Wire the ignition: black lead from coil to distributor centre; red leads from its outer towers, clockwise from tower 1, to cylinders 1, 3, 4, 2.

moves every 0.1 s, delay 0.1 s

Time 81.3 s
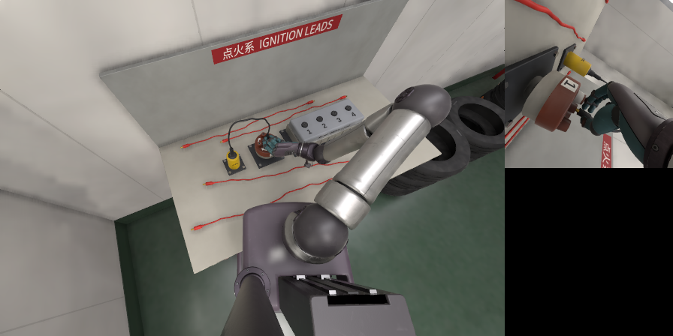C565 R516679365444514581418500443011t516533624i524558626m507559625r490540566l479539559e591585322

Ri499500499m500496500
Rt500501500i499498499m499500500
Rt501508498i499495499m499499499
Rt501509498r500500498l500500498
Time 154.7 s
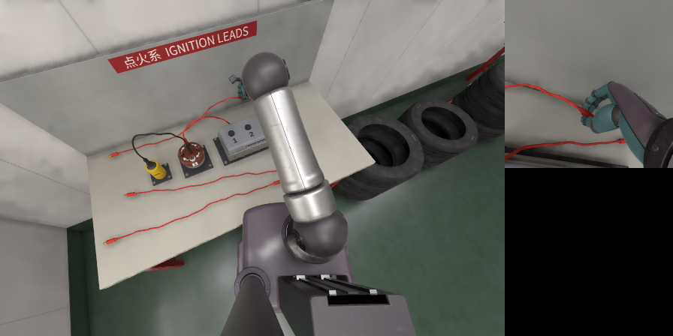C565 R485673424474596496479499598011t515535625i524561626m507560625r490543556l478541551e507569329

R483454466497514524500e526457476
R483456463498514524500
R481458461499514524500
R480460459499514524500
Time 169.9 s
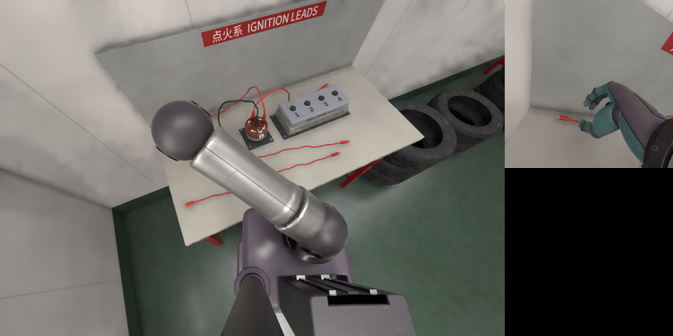C565 R417675389466588533486460591029t515525624i524569625m506569625r490541566l478539559e467577297

R478546533509494491500
R484536526506496494500
R489526518
R494515510
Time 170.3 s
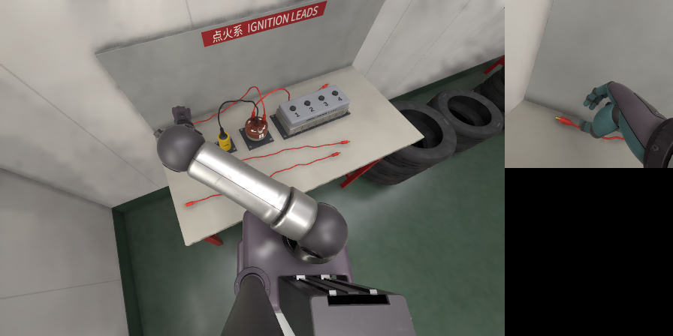C565 R410689399472588539476454586029t515525624i524569625m506569625r490541566l478539559e462595300

hold
hold
hold
hold
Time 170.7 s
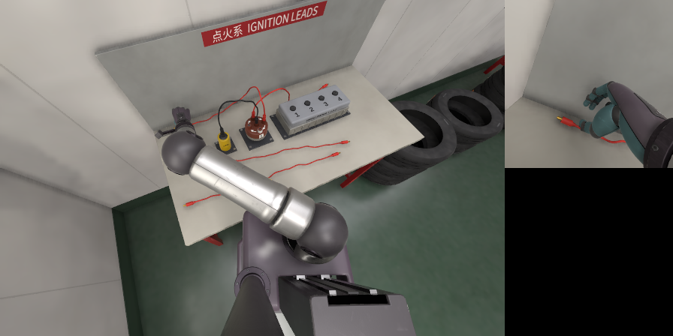C565 R409692401472587540475453585029t515525624i524569625m506569625r490541566l478539559e461598301

hold
hold
hold
R502498499
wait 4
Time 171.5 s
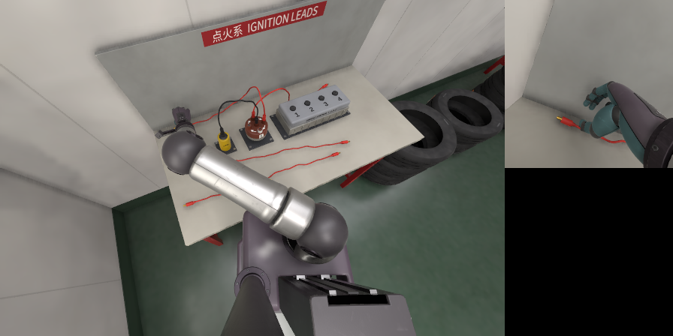C565 R409691401472587540475453585029t515525624i524569625m506569625r490541566l478539559e461598301

R499505500501499500500
R495512501501498500500
R491524503501496500500
R487532505500495501500
R488534506499496500500
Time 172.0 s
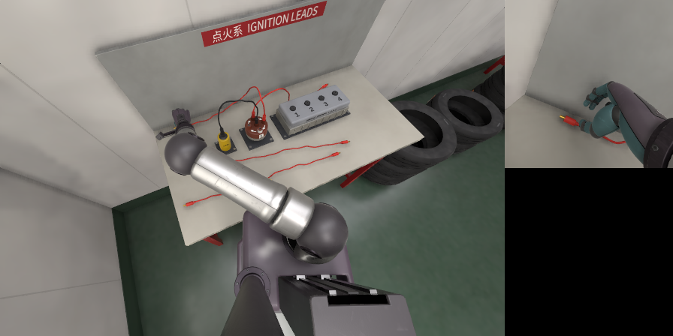C565 R406697402471587540473453584029t515525624i524569625m506569625r490541566l478539559e462604303

R491530505497497500500
R495521502493499498500
R498514499488499496500
R501508496485500495500
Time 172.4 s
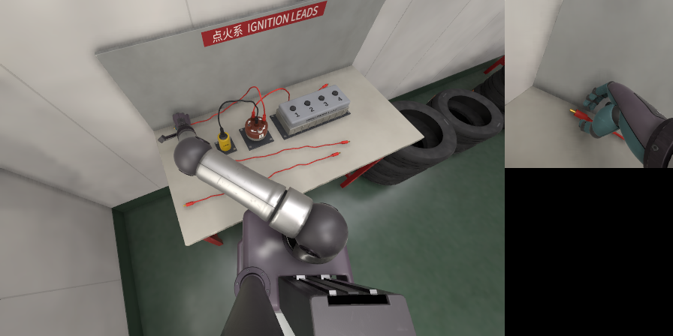C565 R404705403472590534470458586029t515525624i524569625m506569625r490541566l478539559e463611306

R503504494484500495500
R503502492484500495500
R503501492483499494500
R503501493481499494500
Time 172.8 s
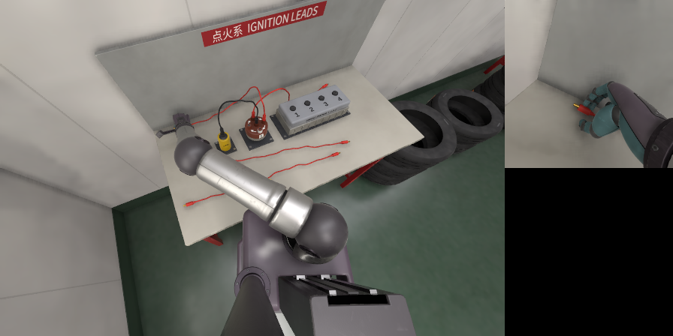C565 R404707401477595519468475591029t515525624i524569625m506570626r490541566l478539559e462611306

R503503495479500493500m500498500
R503504496481500493500
R503505496485500494500m500494499
R503506495490500496500i500499500m500493499
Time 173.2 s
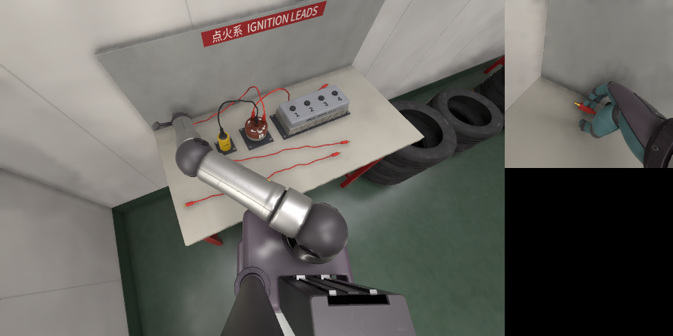C565 R404706400483598501467493594031t515525624i524569626m506574626r490541566l478539559e463614307

Rm500491499
Rm500490498
Ri500498499m500489498
Ri500497499m500488497
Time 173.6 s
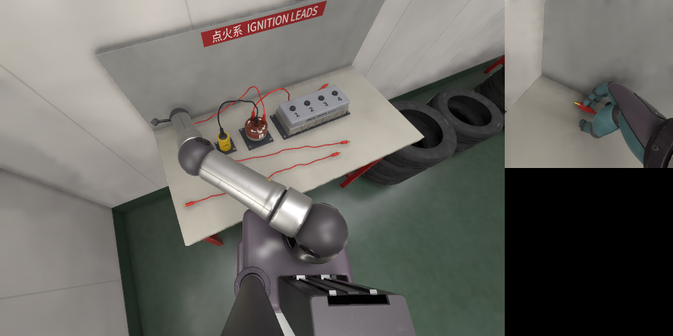C565 R404706400484599498467497594032t515525624i524570626m507574626r490541566l478539559e463615308

Rm499487497
Rm499486497
Ri499498500m499486498
Rm499486498
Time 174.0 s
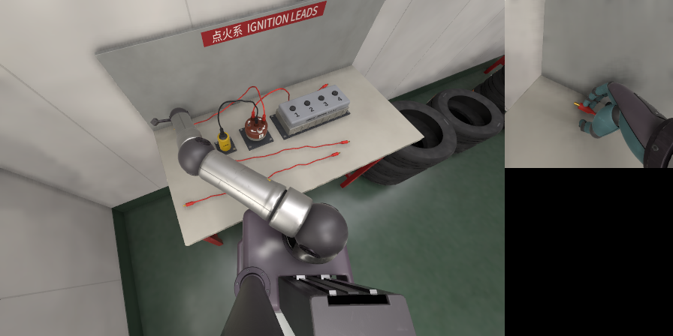C565 R404705400484599498467497594029t515525624i524567625m507571625r490541566l478539559e463615308

Ri500501501m499486498
hold
R503508494497500499500
R504504493m499486497
R505498493496500499500
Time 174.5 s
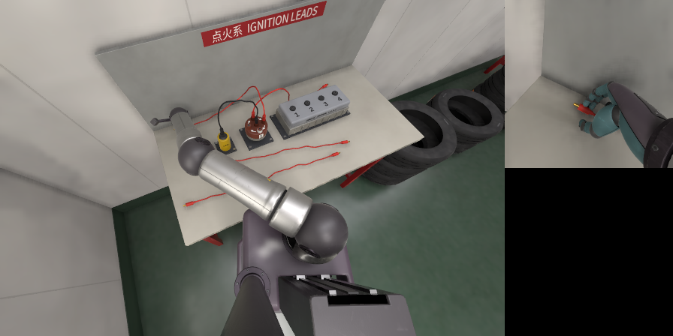C565 R404705400484599498467497594028t515525624i524568626m507569625r490541566l478539559e463615308

R506491492495501499500
R506483495496501499500m500498500
R505478498m500505502
R504479498498500499500m500510503
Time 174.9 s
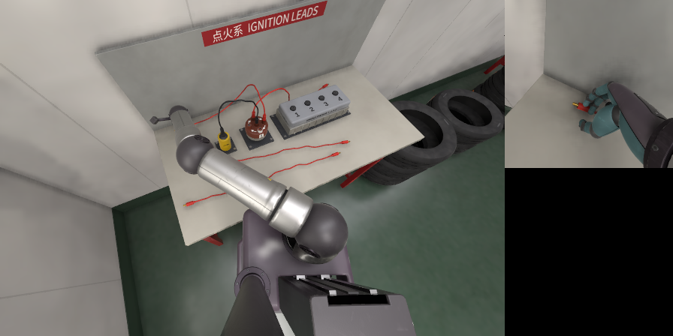C565 R406702398486599494467501594023t515525624i524568626m506557623r490541566l478539559e463610307

R503486498m500510502
Rm501507501
hold
hold
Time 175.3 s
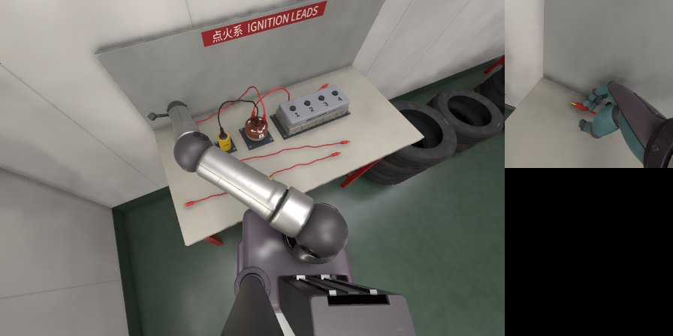C565 R406699398486599492467503594028t515525624i524568626m507568625r490541566l478539559e463608307

Rm500501500
hold
hold
hold
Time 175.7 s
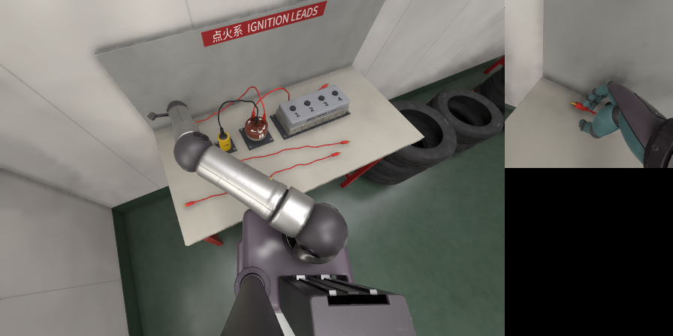C565 R406699398486599492467503594028t515525624i524568626m507568625r490541566l478539559e463608307

R501500499501499501500t500496500i500505499m500504500
R501501498502498501500t500484500i500517499m500516500
R501502498503497501500t500481500i500519500m500519500
R501502498504496502500i500514500
R500502498504496502500
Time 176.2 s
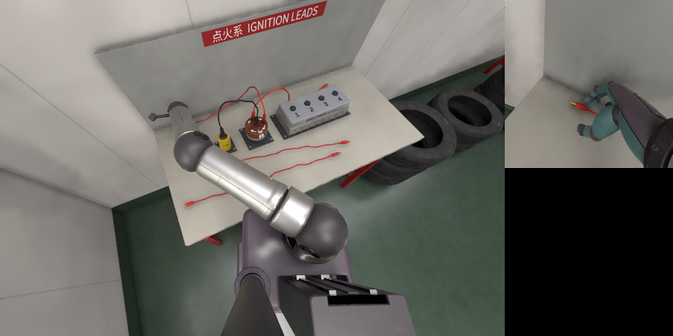C565 R406699398486599494465501594060t515510625i524585625m507585625r490541566l478539559e463607307

R500502499504495502500
R500503498504495502500
R500503498505495502500
R501505499504496502500
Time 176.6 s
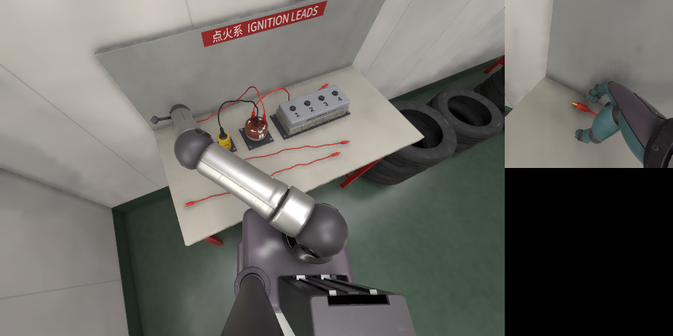C565 R406700398484599497461496592068t515505624i524588625m507588625r490541566l478539559e465605309

R501507499503497502500
R501509499502498501500
R500511499
R501513500
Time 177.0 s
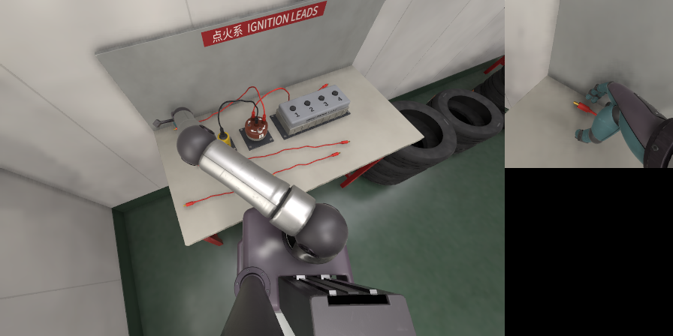C565 R406703398483598500458493590068t515505624i524588625m507588625r490541566l478539559e466605310

R501514499
R502512499
R501509499
hold
